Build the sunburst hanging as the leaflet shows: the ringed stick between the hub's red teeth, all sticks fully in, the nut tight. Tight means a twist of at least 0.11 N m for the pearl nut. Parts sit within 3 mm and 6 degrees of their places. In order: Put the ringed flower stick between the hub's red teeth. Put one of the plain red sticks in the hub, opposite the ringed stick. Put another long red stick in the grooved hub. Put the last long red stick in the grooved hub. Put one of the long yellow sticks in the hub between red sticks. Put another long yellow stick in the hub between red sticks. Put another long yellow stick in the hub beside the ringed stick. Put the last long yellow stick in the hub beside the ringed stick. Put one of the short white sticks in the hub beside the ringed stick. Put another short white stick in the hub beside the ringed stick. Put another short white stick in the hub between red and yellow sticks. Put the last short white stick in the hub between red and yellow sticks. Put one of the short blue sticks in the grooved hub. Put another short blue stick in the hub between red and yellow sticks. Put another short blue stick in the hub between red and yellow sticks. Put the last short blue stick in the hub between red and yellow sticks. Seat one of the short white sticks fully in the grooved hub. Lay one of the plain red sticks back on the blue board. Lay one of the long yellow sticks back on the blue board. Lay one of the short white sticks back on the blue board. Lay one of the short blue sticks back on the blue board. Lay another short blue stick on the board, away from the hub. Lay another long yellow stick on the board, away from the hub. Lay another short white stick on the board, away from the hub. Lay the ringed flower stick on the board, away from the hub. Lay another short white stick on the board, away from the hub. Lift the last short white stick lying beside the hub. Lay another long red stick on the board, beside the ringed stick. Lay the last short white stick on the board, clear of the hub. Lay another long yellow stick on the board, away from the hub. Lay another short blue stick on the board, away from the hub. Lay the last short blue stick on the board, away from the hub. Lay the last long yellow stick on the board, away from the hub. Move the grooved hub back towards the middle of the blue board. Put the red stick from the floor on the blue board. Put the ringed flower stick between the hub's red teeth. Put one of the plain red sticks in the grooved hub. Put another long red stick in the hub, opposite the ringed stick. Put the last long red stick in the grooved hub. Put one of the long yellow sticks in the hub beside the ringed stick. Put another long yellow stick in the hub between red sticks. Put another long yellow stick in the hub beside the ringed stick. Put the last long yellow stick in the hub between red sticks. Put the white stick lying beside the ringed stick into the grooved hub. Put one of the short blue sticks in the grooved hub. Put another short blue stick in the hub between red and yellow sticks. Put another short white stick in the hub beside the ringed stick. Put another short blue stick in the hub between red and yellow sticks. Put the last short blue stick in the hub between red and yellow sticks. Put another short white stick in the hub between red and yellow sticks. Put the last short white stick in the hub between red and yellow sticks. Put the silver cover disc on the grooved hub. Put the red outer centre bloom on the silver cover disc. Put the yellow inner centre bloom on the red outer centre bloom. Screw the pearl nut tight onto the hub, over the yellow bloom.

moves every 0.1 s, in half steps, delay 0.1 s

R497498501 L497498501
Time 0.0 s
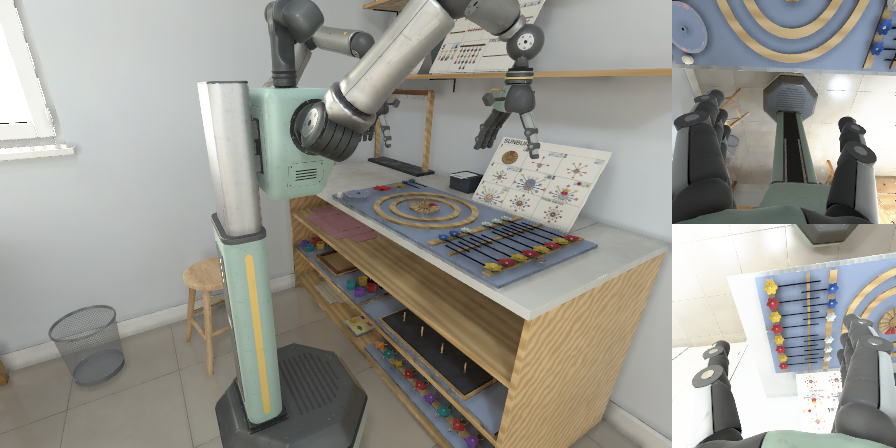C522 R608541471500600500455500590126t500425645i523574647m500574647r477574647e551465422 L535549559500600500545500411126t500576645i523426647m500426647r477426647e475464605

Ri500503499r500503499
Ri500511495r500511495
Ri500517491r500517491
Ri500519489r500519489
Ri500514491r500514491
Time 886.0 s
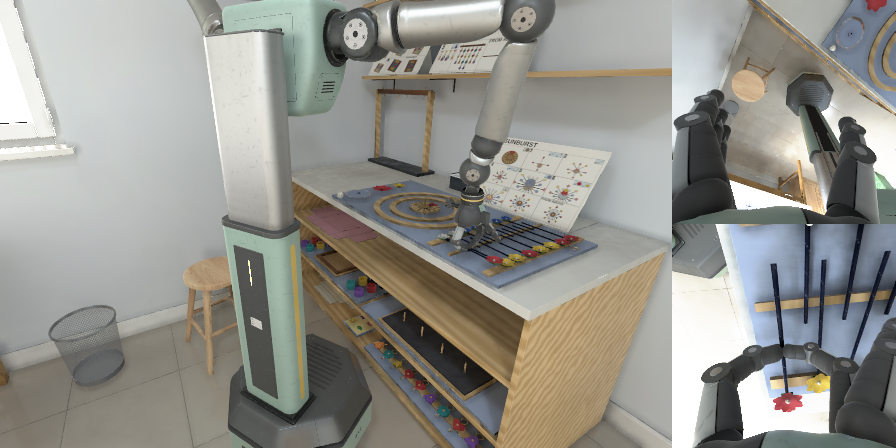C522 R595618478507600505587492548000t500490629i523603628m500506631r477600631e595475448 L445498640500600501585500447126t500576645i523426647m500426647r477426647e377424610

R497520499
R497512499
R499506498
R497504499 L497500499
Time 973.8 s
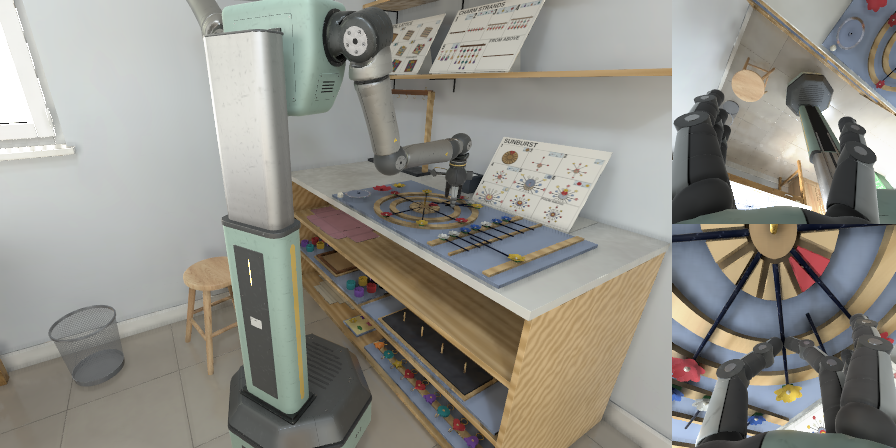C522 R615614577503599510527489596000t500490645i523580645m500507647r477578645e541558515 L445498640500600500585500447126t500576645i523426647m500426647r477426647e377424610

R496516502
R497516499
R499514498
R499512498
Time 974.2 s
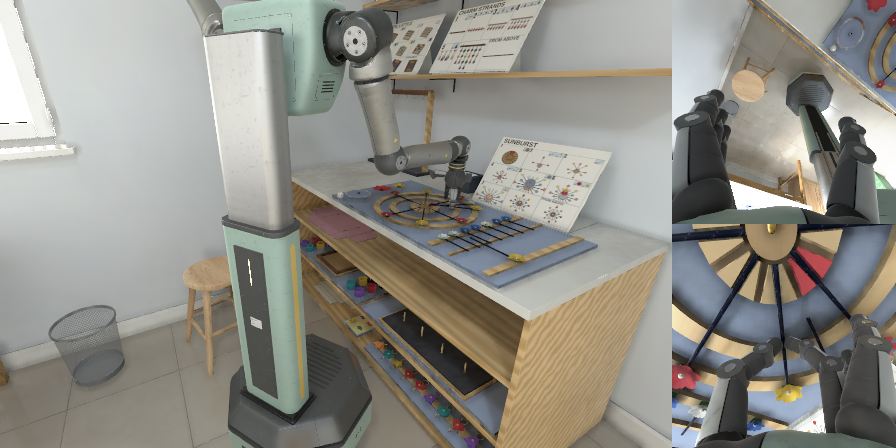C522 R614617578503599510527489596000t500490645i523580645m500507647r477578645e541558515 L445498640500600500585500447126t500576645i523426647m500426647r477426647e377424610

R499508498
R497502499
R495500498
hold
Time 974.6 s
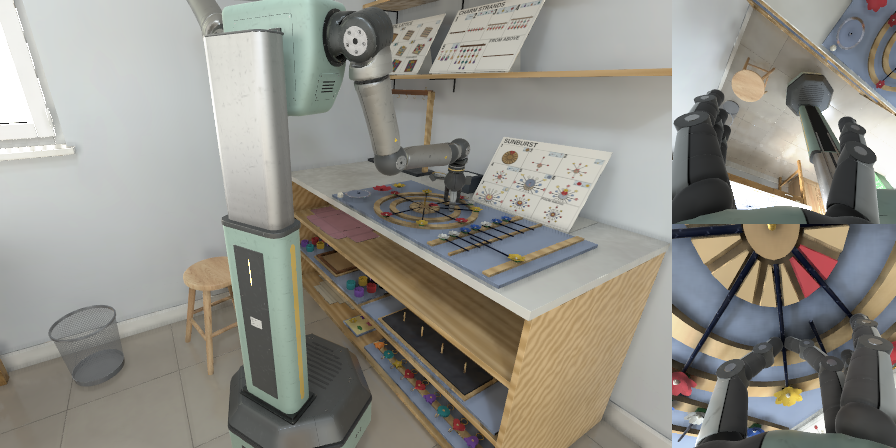C522 R614618578503599510527489596000t500490645i523580645m500507647r477578645e541558515 L445498640500600500585500447126t500576645i523426647m500426647r477426647e377424610

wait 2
Rt500503499m500495498
Rt500499500m500499500
Rm500501500
Rt500499500
Rt500499500m500501500
Rt500499500
Rt500495500i500501499m500505500r500502499
Rt500493500i500510494m500507500r500512493
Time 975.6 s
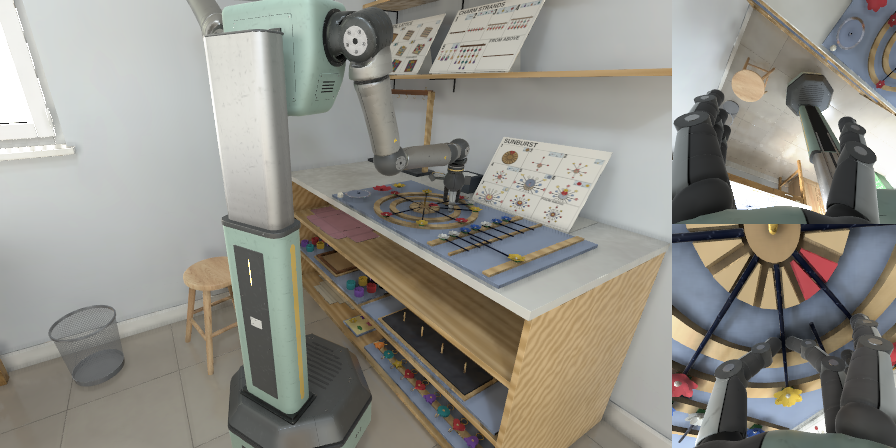C522 R614619578503599510527489596005t500487645i523580645m500510647r477578645e541558515 L445498640500600500585500447126t500576645i523426647m500426647r477426647e377424610

Rt500494500i500513492r500517491
Rt500497500i500518488r500516490
Ri500513490r500514490
Rt500499500i500510492r500506495
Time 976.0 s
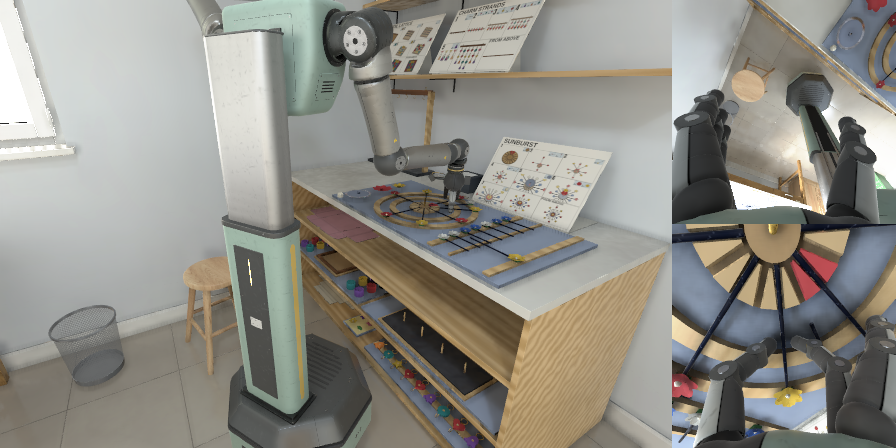C522 R614619578503599510527489596016t500482645i523597634m500516647r477595636e541558515 L445498640500600500585500447126t500576645i523426647m500426647r477426647e377424610

R499494498r500504497
R499486498
R500476496i500502499r500504497
R500470491500502500500r500504496
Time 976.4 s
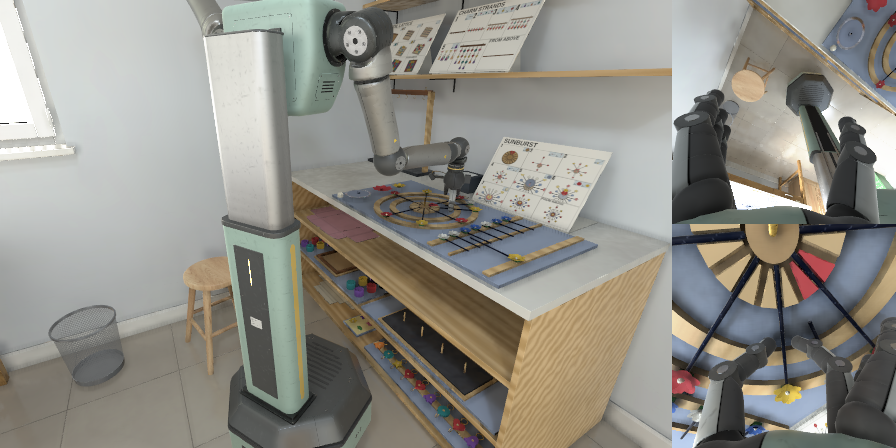C522 R614616578503599510527489596017t500481645i523602629m500516647r477599633e541558515 L445498640500600500585500447126t500576645i523426647m500426647r477426647e377424610

R501468475500506500500r500504496
R503470452500514500500
R503478425500522500500r500502498
R504488400500528500500
